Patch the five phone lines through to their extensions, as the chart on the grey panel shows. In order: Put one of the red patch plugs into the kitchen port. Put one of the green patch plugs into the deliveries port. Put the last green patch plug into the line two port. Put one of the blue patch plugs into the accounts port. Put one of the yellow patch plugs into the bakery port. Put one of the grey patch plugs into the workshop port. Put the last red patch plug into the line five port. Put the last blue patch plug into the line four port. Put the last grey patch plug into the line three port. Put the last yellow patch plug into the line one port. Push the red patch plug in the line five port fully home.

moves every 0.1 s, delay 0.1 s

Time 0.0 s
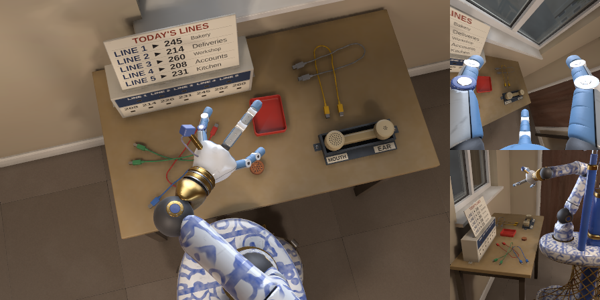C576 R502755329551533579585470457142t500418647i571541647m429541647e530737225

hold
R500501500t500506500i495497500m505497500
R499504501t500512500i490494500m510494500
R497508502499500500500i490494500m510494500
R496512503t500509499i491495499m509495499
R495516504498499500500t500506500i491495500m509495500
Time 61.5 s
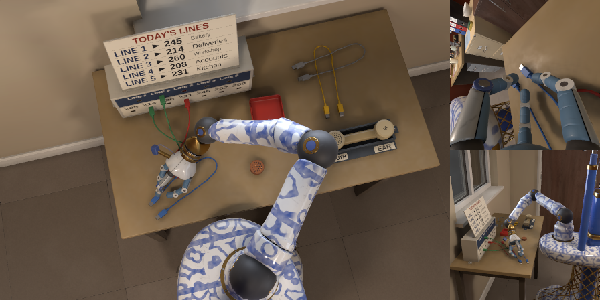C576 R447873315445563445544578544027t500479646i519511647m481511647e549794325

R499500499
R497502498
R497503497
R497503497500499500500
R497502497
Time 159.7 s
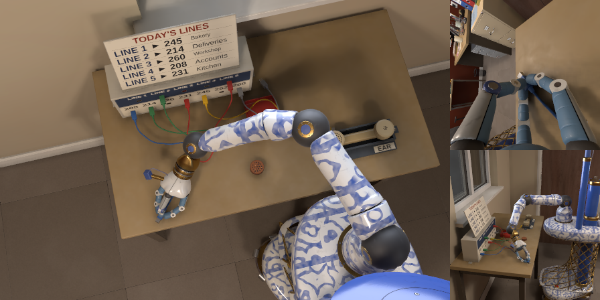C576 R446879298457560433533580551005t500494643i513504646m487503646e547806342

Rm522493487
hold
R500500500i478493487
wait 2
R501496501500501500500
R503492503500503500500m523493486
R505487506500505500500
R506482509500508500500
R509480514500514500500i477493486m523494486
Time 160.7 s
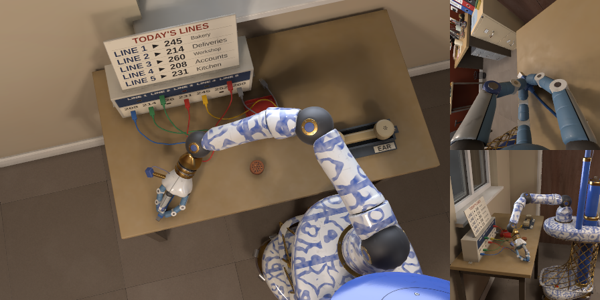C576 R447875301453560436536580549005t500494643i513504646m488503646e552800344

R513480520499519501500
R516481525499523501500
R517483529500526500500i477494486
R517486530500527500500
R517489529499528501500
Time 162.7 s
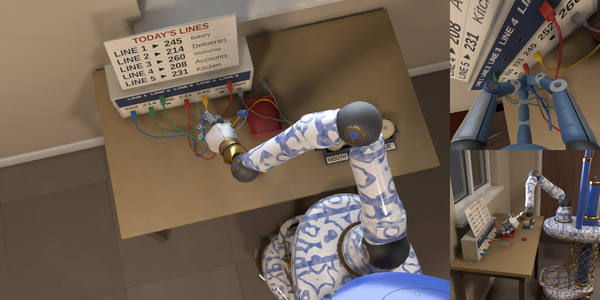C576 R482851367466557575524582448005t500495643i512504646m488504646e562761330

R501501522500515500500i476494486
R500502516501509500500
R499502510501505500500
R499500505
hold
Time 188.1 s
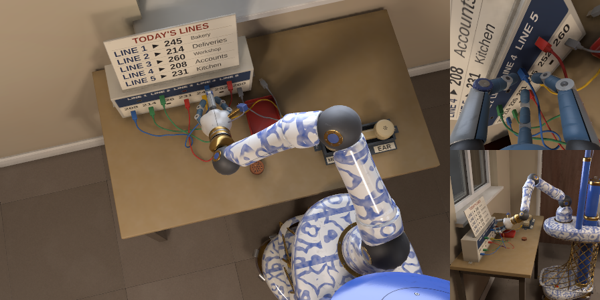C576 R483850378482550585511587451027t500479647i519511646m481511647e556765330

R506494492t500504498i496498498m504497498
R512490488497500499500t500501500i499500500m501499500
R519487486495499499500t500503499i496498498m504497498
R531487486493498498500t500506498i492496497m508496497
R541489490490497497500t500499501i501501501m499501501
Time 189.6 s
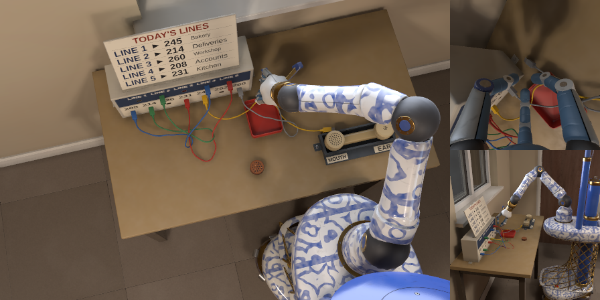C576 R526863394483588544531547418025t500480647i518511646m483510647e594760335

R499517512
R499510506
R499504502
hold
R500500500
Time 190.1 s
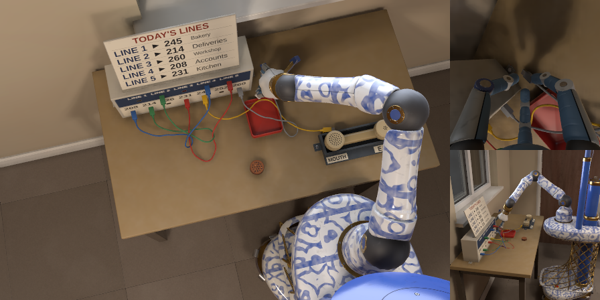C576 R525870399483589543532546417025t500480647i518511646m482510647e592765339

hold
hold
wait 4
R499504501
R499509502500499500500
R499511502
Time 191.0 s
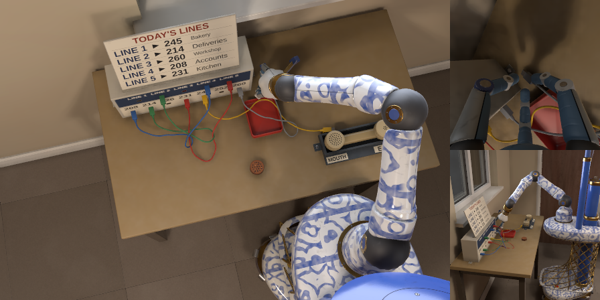C576 R525872399483589542533546417025t500480647i518511646m482510647e592767340

R499510502500499500500
R499508502
R499507502500499500500t500503500i498499500m502498500e502508505
R499504501t500506500i496497500m504497500e502506504
R500502501e501502501
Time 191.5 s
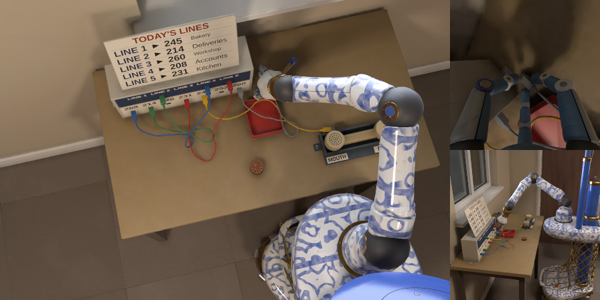C576 R524877400483589542534546418021t500482647i517510647m484509647e592770342

Rt500506500i496497500m505497500
Rt500506500i495497500m505498500
Rt500502499i497499499m503499499
Rt500505497i492496495m508496495
Rt500508494i485493490m515492490
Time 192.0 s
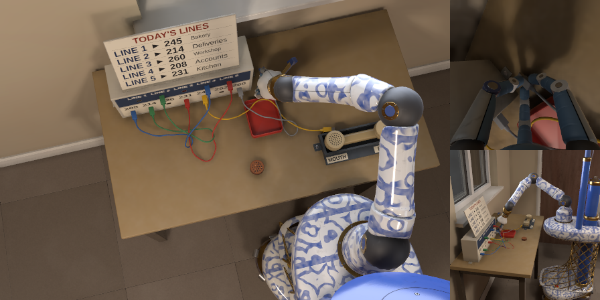C576 R524877400483589542534546418012t500489646i514507647m486506647e592771342

Rt500513492i479489486m521489486
Rm521491487
hold
Rm521493487
Ri480492488
Rt500509495
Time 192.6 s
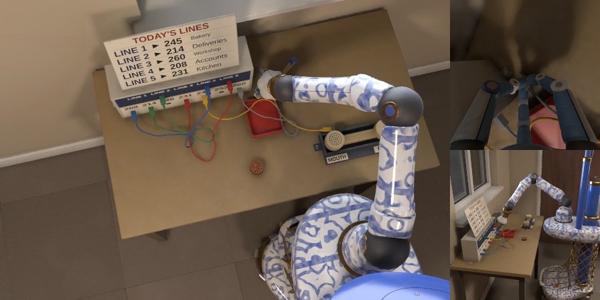C576 R524877400483589542534546418007t500493643i513505645m487504645e592771342

hold
hold
R501496498m522493487
R502492496
R503486493m522494487
R504479490
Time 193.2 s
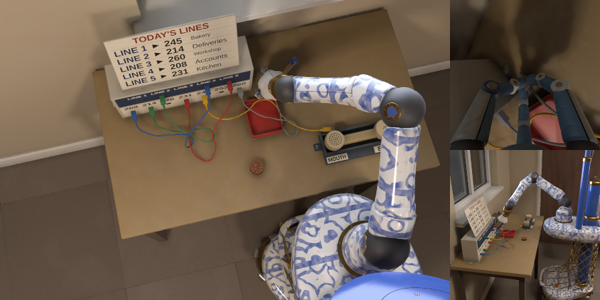C576 R525873399483589542534546418007t500493643i513505645m487504645e593767340

R505473486501500501500
R505469482502501501500
R505465478503502501500
R505462475504502501500i479492488
R503462473504502502500
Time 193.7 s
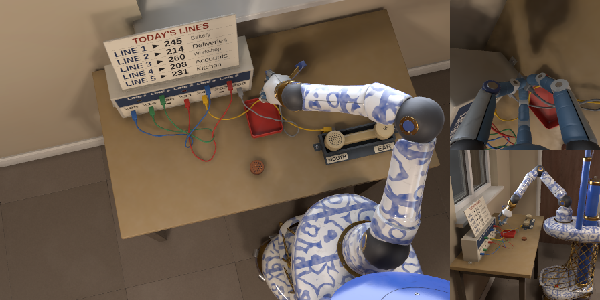C576 R528855388482586548531551420007t500493643i513505645m488504645e596751326

R500463471504502502500e501469462
R495465470505502502500m522494487e497472460
R490468469506502502500e491475457
R484471468507502502500e486479459
R480475469507502502500t500508496
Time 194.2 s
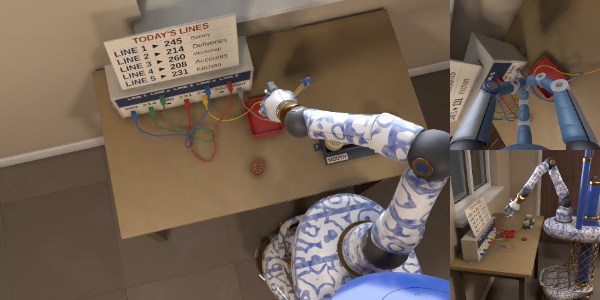C576 R524836372480579558526561425007t500493643i513505645m488504645e592736303

R474481473506502503500i478493487m523494487
R467487478506502503500
R461494483506502502500
R457499487506503502500m523494486
R455505492505503502500t500507496
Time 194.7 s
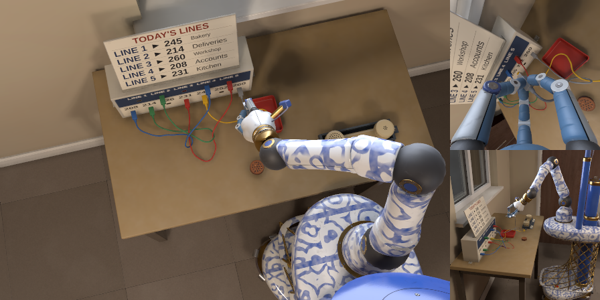C576 R505830361480571568520571432006t500494643i513506645m488505646e581736304

R455510496505502502500
R457515502505502502500
R460519506505503502500
R462523510505503502500m524494486e461535524
R463525513504502501500
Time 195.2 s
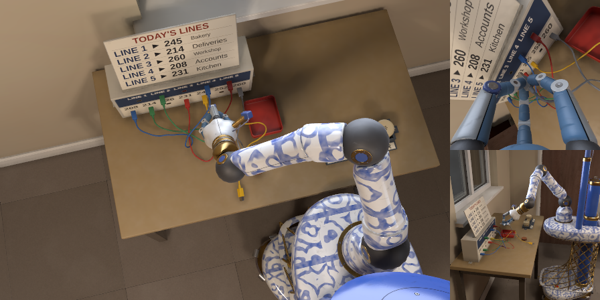C576 R481839362483564575514577438006t500493643i513506645m488505646e560753320

R467525515503502501500
R471522516503502502500
R478518517503501501500
R485514517502500501500t500506496i477493486
R492509514501500501500m524494485
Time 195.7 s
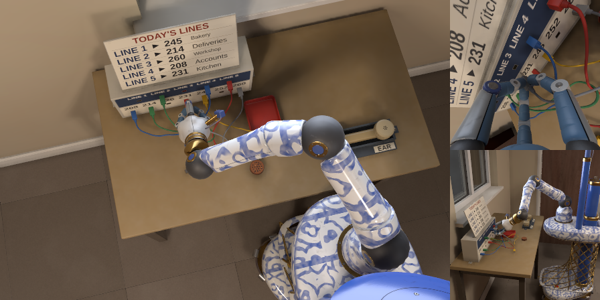C576 R467850371485560579511580441006t500494643i513506645m488505646e545768325

R497506510
R498502505t500506497
Rm524495486
hold
hold
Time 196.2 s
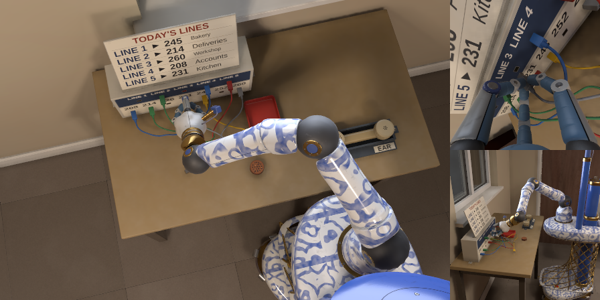C576 R466852374485559579511580442006t500494643i513506645m488505646e544770326

R501500501
R501499503t500505497
R501499504499500500500
R500499504
R500499504
R500500504499500501500
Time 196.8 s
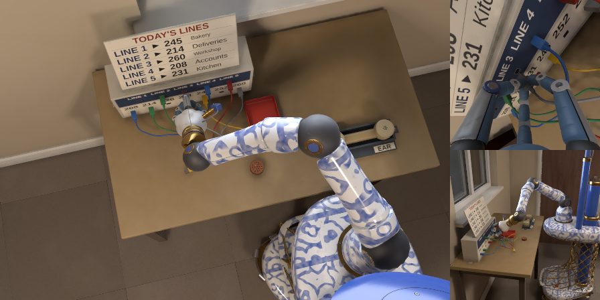C576 R466851375485560578511580441006t500493643i513506645m488505646e545770327

R500500504
R499500504
R499500505
R499499505
R499499505t500504498m524495485
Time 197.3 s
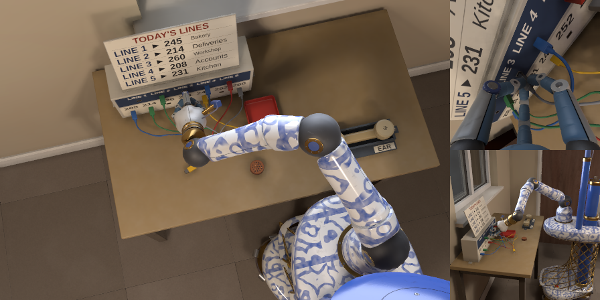C576 R466852378484561578510580440006t500493643i513506645m488505646e545771328

R499499505i477494486
R499500506
R499500506
R499500506
R499500506
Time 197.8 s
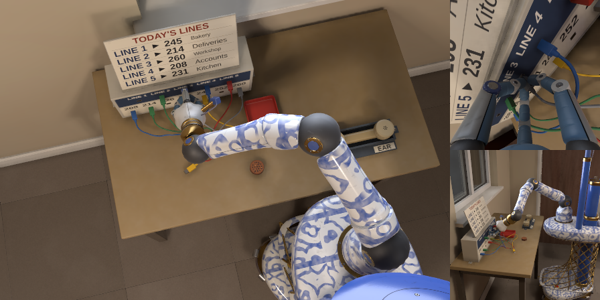C576 R465851380484561578511579440006t500494643i513507645m488506645e545772328

R499500507t500503499
R499500508
R500500501500500500500t500502499m524494486
R501501500
R500501501
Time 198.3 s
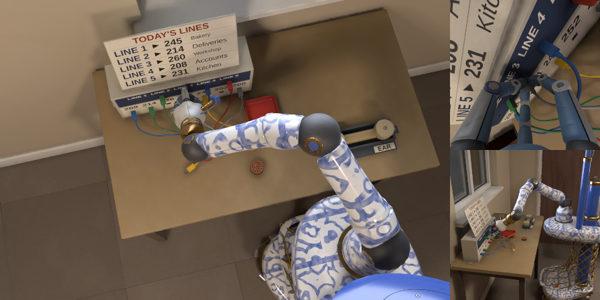C576 R465851380484561578511579440007t500495643i513507645m488507645e546772328

Rt500502499
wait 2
R500500501t500501499i480492489m521494488
R501500500t500501500i491497496m509498496
R501500499502500500500t500499500i500501500m500501500
R501500496503500500500i501501500m499501500
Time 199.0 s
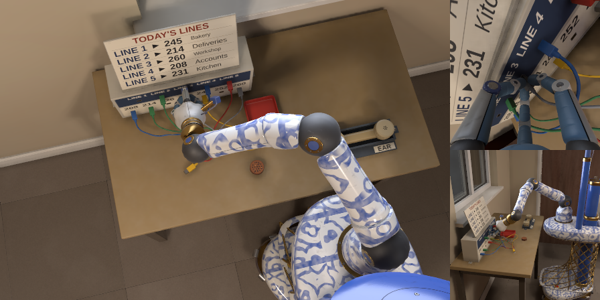C576 R465851380484560578511580441008t500494643i514507645m487507646e545771328

R502500491505499501500t500498500i501501500m499501500
R503499487507499501500t500498501i495498498m505498498
R504499487507499500500t500509495i481490489m519490489
R503500490506499500500t500519488i471484478m529484478
R501500495504500501500t500523484i470484475m529483474
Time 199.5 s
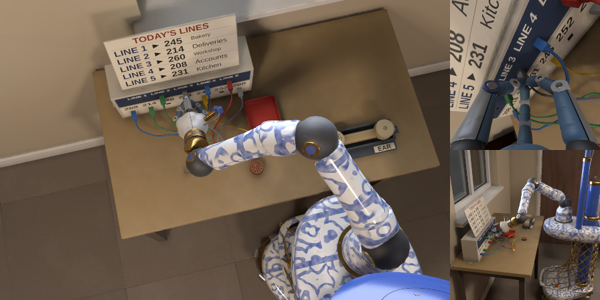C576 R466851374482551584511586451000t500495642i508503642m493504643e543770325

Rt500496504i507505504m493504504
Rt500496504
Rt500497504
Rt500501502
R500500501t500503501
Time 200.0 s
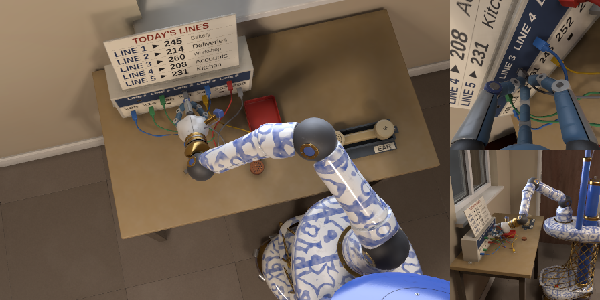C576 R466851374482549585510587452010t500492646i514508646m487507646e543770325

Rt500505500
R500500502t500505500
Rt500506497i493496497m508496497
R500499502t500516489i478488487m522487486
Rt500498501i497499501m503498501
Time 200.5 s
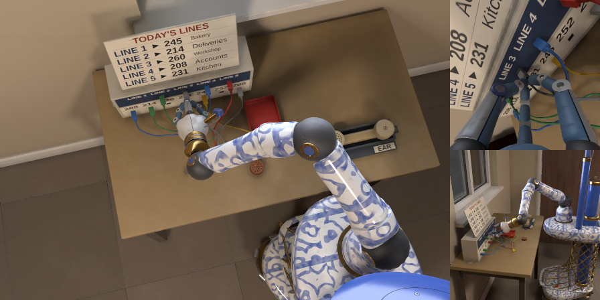C576 R466851375482549585510587452000t500500645i509505644m490506645e543770325

Rt500499502i505503503m501499502
Rt500500502m502498501
Rm505497500
Rt500498500m506497499
R501500498m507496499
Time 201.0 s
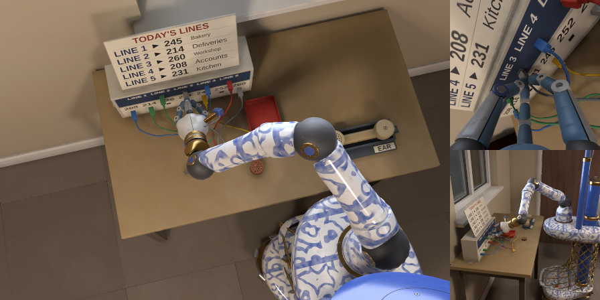C576 R466851375482549585510587452004t500498647i514508647m490505648e543770325

R501500497t500508494i487493493m515492490
R500500497t500520485i474485481m528485477
R500500498t500530476i465480469m537480462
Rt500531477i470482472m535479464
Ri472483474m534479465
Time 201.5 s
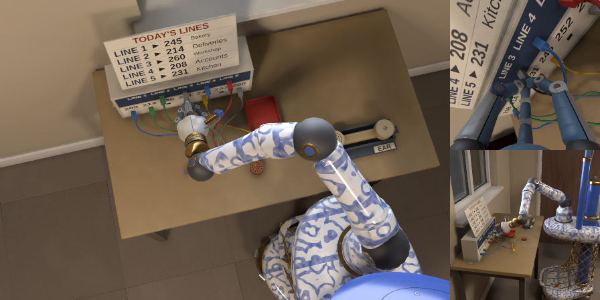C576 R467851374482549585510587452000t500499645i506505643m494506646e543770325

hold
Rt500530477i473482474
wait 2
R500500501
R500501503
R500501505
R499500507
R499500508
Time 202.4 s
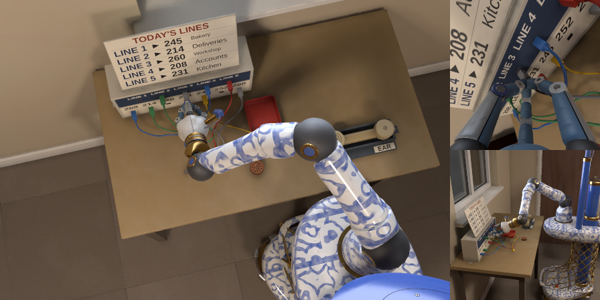C576 R466851374482550585510587451000t500500646i505507643m494507646e543770325

R499501509
R499501510
R499500511i473480475
R498500512t500528478
hold
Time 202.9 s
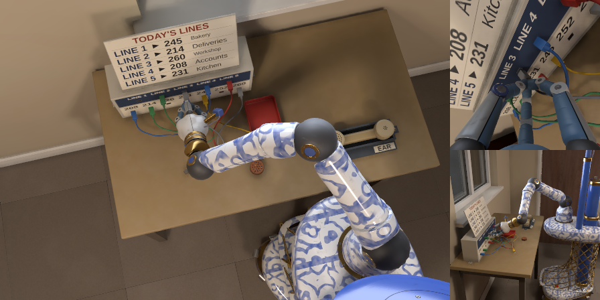C576 R466851375481550585510587451000t500501645i505507642m494507647e543771325

R501502509t500525481i476483480m530478471
Rt500522485i480485485m526480477
Rt500518488i485488489m521483482
R502502509t500512493i492493495m514488489
Rt500505497i499498500m506493495
Rt500501499i504501502m502496498
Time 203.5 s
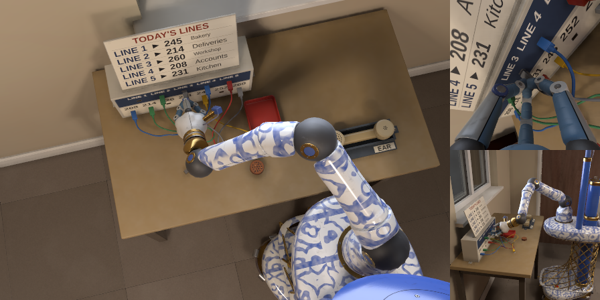C576 R465850376481550585510587451000t500499646i507506643m493508646e543771325

R502502507m502496498
R501502504t500496500i507503503m499498499
R501502500t500486500i510505503m493502500
R502502499t500479500i513507504m489505500
Rm489506501
R501501500t500490500m493503501
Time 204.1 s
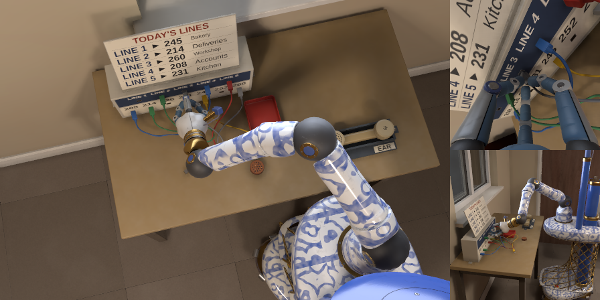C576 R466851376482550585510587451021t500483646i517511646m485510646e543771325

R501501499t500497500i502501500
Ri500499500
Rt500501500i499499500
hold
Rm501499499
Rt500501500i499499500
hold
Rt500501500i499499500
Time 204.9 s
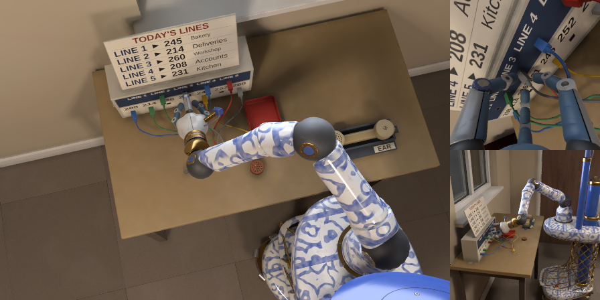C576 R466851376482549585510587452028t500478646i519511646m481511646e543771325

R500501503t500503499i496497498m504497498
R499501506t500501500i499499500m500499500
R498501507t500503499i496498499m504498499
R499501506t500501501i500500501m499500501
R500501504t500504501i497498501m502499501
R500500502i497498501m502499501
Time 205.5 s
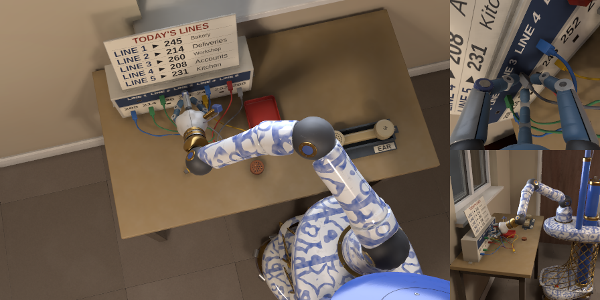C576 R466852378482550585510587452022t500481646i517509646m484509646e543772326

R500500501t500505500i496498500m503498500
Rt500506500i495497500m504498500
Rt500506500i499500500m504498500
Rt500505500m500501500
Rt500506500
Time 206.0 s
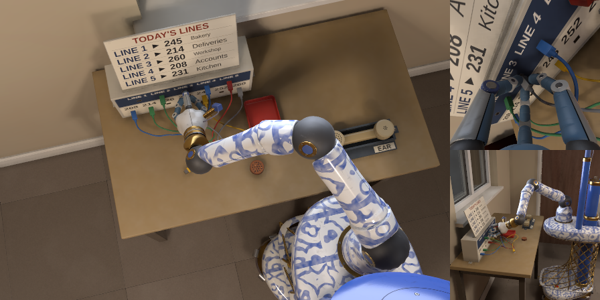C576 R466852379482549585510587452013t500489647i515508648m486508647e543772326

Rt500505498i492496496m507496497
Rt500513492i479488488m520488489
R499500500t500521485i469482477m530482478
Rt500524483i467482474m532482475
hold
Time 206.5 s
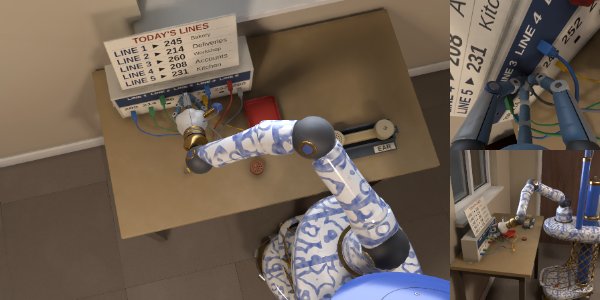C576 R465852379482549585510587452007t500493645i513506646m488506646e543772326

Rt500522485i468484475m531484475
R500499500
hold
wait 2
R500499501
R499499503
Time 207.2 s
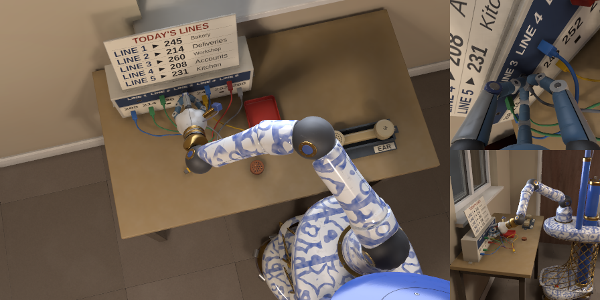C576 R465852379482549585510587452006t500493645i512505646m488506646e543772326

R499499504
R499499505t500521486i467485475m532485475
R499499506
R499499507
R499500507
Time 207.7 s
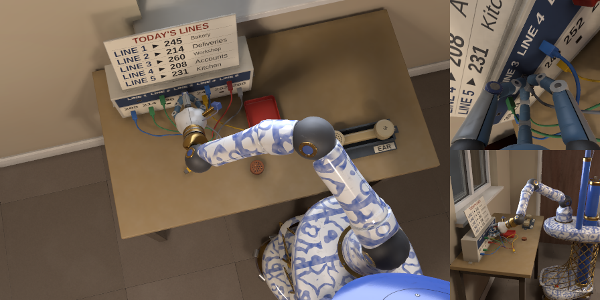C576 R465852380482550585510587451006t500495644i512506646m488507646e543772326

R499500508
Rt500518487
hold
R499500507
hold
Rt500517488i467486474
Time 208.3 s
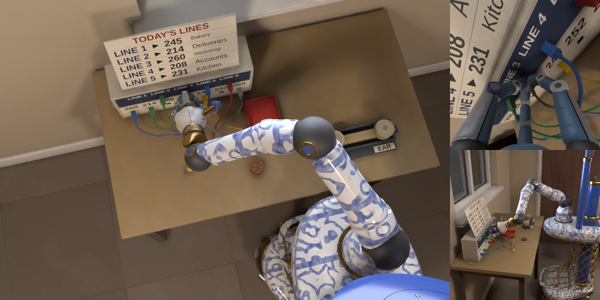C576 R465851380482550585510587451005t500496643i512506646m488508646e543772326

hold
Rt500520486i462483468m536480468
R500501508t500523483i459482462m539479462
R500501509i459481461m539479461
R499500509i458481461m540479461
R499500510m539479462
R499501510i459482463m539479463
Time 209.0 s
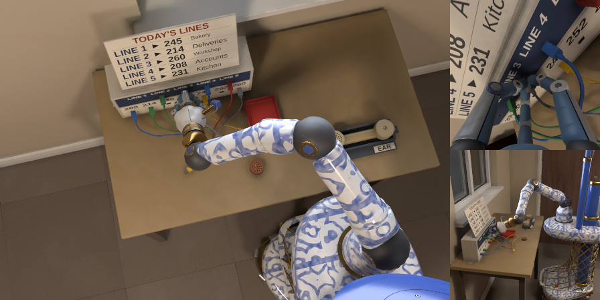C576 R465851381482550585510587451003t500499642i512506646m488507645e543773327

R500501510t500519485i458482461m540480461
R500501507t500519486i458482460m541480460
R500501507
Rm540481461
Rt500518487i458482462m540481462
hold
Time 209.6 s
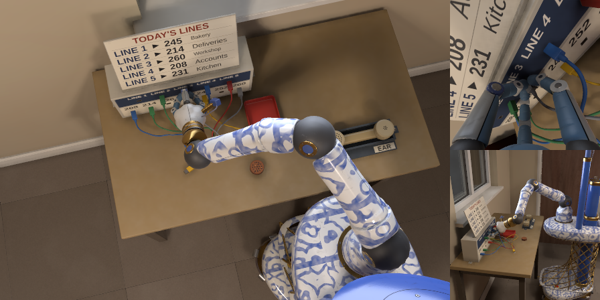C576 R464851382482550585510587451003t500499642i512506646m488506645e543773327

Ri458483461m540481461
Rt500513491i467484473m533484473
R500501504t500505497i486495493m513494493
R500500501t500499500i500500501m500500501
R500500501t500499500i501501500m499501500
R501500500t500499500i501501500m499501500
R502500497t500498499i501501499m499501499
R502499495t500492500i504503499m496503499
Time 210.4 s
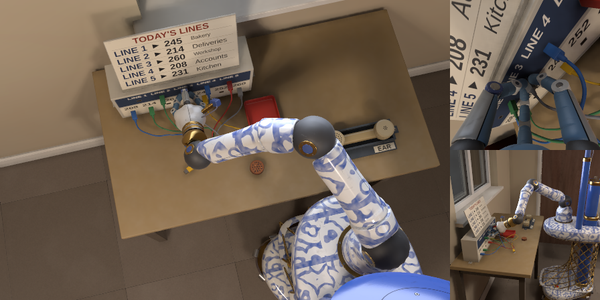C576 R465851381482550585510587452009t500496643i514507647m485508647e543772327

R501498496t500484502i506504500m494505500
Rt500486503i505503500m494505500
Rt500490503i502501501m497502501
R500500500m501499501
R500500499
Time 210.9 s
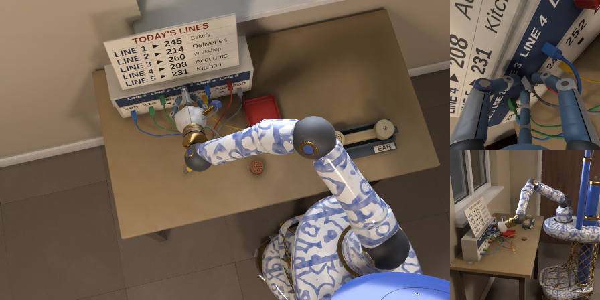C576 R465851380482550585510587452028t500480646i519511646m479512646e543772326

R501498496500499500500t500498501i499500500m502499500
R502495492500497499500
R504491487500494499500
R506490482499491500500
R507489478498485500500
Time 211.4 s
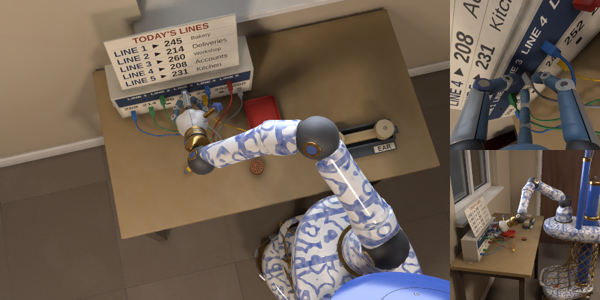C576 R466848375476550584514587452027t500478647i519511647m481511647e547766325

R508490476498480499500
R509493475498475499500
R509496475498471498500
R510499474498468498500
R510502475498467498500e544493512
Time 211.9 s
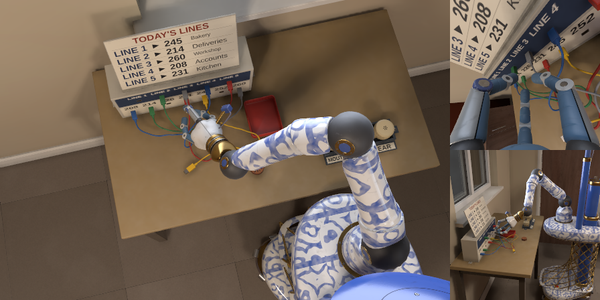C576 R469844361444553564536585461027t500478647i519511647m481511647e566753324

R511506476498467497500e545504519
R511510478498467497500e544514525
R510514479498466498500
R510517481499466498500
R510522485499467498500
